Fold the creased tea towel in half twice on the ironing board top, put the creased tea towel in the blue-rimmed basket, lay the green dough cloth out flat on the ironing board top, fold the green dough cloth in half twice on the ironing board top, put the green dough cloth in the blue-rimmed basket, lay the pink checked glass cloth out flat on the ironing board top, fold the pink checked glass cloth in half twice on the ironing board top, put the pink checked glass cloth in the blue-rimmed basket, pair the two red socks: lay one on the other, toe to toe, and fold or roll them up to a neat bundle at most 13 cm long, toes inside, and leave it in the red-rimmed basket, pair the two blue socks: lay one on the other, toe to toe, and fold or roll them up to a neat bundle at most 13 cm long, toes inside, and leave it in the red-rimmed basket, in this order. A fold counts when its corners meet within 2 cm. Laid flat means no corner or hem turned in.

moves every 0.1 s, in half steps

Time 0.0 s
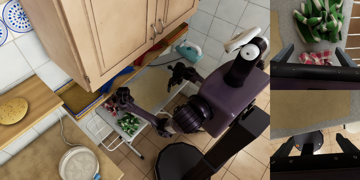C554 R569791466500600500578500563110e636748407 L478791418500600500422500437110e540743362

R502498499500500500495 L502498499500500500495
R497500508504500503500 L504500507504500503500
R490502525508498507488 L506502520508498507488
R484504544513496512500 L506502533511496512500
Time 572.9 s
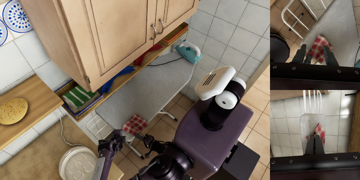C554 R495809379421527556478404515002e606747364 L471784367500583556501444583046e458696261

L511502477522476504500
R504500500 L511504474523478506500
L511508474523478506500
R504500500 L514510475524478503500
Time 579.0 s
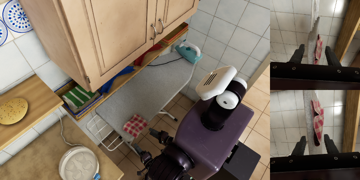C554 R520811388419515556487401508052e621745371 L495813362440510579494401508054e518745269

R510506520505500506500 L526502534
R504504516504500507500 L523502533
R497504520 L518502536
R489502523 L509500540
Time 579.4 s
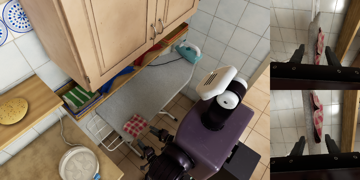C554 R520812393418511556491401506052e619745371 L500814370440510579494401508054e523747276

R482502527 L497500538
R479502524 L485500532
R479500520 L481498525
R480498514 L485498519
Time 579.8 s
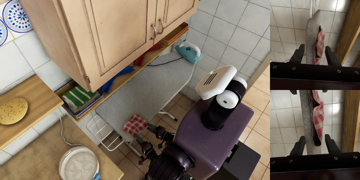C554 R516813398418511556491401506052e616746373 L496814378440510579494401508054e523747281

R488498508 L493498508
L498498501
hold
hold
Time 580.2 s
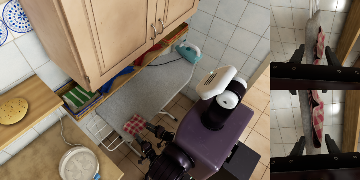C554 R515813399418511556491401506052e615746374 L496814378440510579494401508054e522747282

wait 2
R501500497 L499498498
hold
R501498497 L499500498
hold
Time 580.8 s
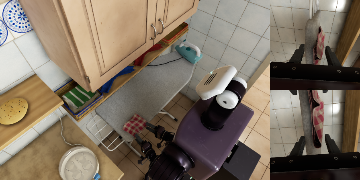C554 R515813399418511556491401506052e615746374 L495814378440510579494401508054e522747282

hold
L502498499
R498498496500500500494 L502496499500500500492
R495496496 L504494498
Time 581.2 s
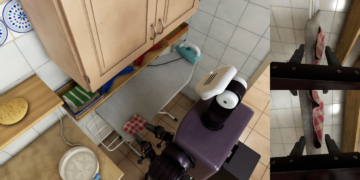C554 R514813399418511556491401506052e615746374 L495813378440510579494401508054e522747281

R495494496501500502486 L504492498500500500482
R498492496 L502490499
R499492498500500500479 L500492500500500500474
R500494500 L501494497
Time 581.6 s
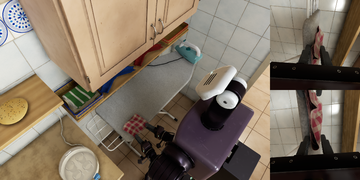C554 R513811398418511556491401506030e615746374 L496812379440511579494401508026e521747280

R502496499500500500492 L502494499500500500488
L501498497
R502500499502500499492 L501504497500500500487
R502504499 L501508497
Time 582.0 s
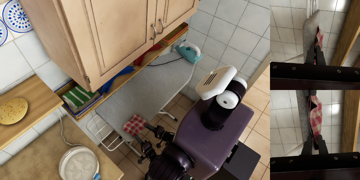C554 R514811398418511556491401505014e615746374 L496812378440511579493401509003e520747280

R502506499500500500494 L502508499
R502506499 L502504499
R501504497
hold
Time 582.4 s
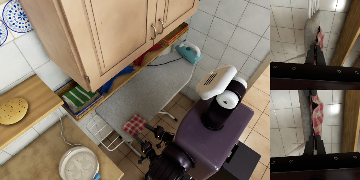C554 R514813398418511556491401506007e614746373 L496813378440510579494401508003e521747281

hold
hold
R505500504
R508500507
R511498508
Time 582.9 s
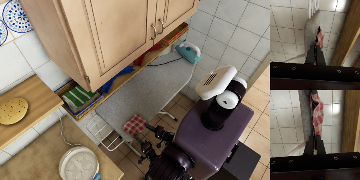C554 R514813399418511556491401506007e615746374 L496813378440510579494401508003e521747281

R511498508
R511500508
R512500510
R509498509
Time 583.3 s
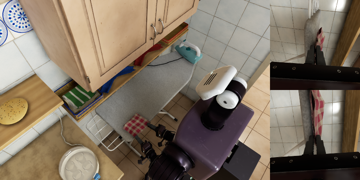C554 R517813401418511556491401506007e617746375 L496813378440510579494401508003e521747281

R508498507
R507500505
R506500504
R505498502
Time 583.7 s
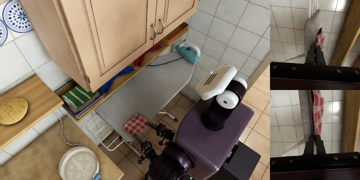C554 R518813403418511556491401506006e618745376 L496813378440511579494401508003e521747281

hold
hold
hold
R499502498500500500495
R499504498
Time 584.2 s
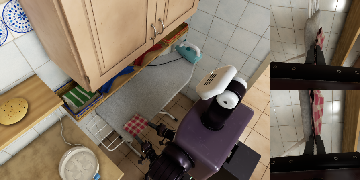C554 R518813403418511556491401506006e618745376 L496813378440511579494401508003e521747281

R499502498
hold
hold
hold
hold
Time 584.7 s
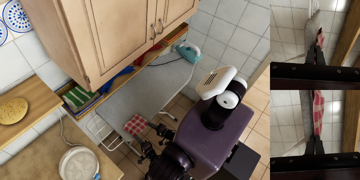C554 R518813403418511556491401506003e617746376 L496813378440511579494401508003e521747281

R504500495 L504498495
R507498492 L508498494
R511498490 L511500490
R512498489 L511500490
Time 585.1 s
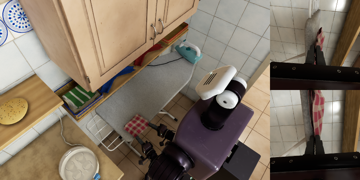C554 R519813402418511556491401506003e618745376 L497813377440511579493401508003e522747280

R511498490 L511498490
R509498491 L509498491
hold
hold
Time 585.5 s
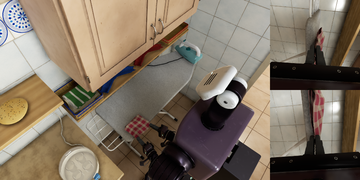C554 R521813400418511556491401506003e619745375 L498813376440511579493401509003e523747279

hold
R502494499501500502510
R501488497501500502519
R501488497
R500490500
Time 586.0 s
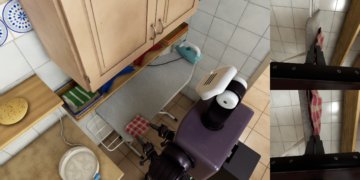C554 R521811400418510556491401506005e620745376 L498813376440511579494401508003e522747279

R500492500
R500496500500500500505
R496502502
R491502505
